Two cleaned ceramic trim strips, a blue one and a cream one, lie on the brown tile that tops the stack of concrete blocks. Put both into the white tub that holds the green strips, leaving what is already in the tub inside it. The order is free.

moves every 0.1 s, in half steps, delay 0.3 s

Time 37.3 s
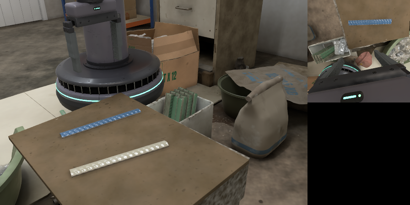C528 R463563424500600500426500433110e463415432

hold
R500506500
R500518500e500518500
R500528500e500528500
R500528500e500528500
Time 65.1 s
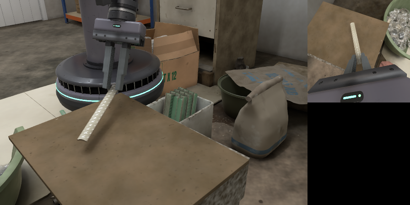C528 R475569404481591462404491526019e483429438

R549466599529514495500
R550468598527514492500
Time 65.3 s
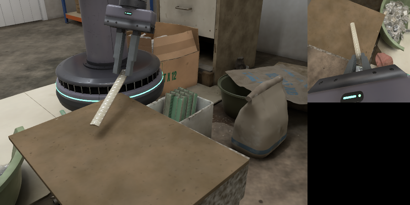C528 R480564415479594473405487528019e490422439

R547470600525512490500
R545472604524512489500
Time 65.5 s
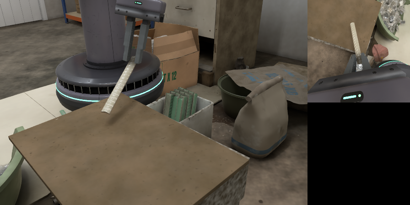C528 R486560426478596485406484531019e497416441

R539478606524510489500
R532492604523506487500
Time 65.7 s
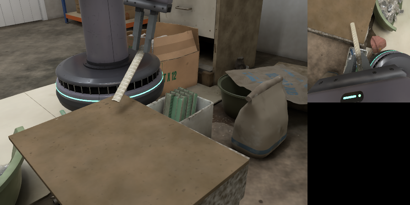C528 R491557436481598494408484535019e502411443

R528518595522508486500
R526546583519512485500
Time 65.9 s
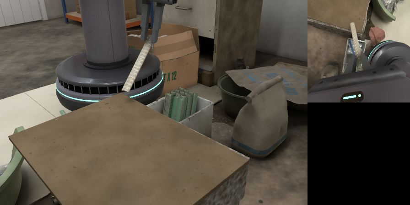C528 R496554447484599503408484537019e506407445

R524570560513518485500
R521584534508524484500
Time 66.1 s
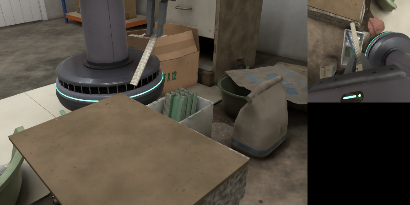C528 R500554458489599511409485538019e509406447

R521594514502528483500
R518600501496530485500
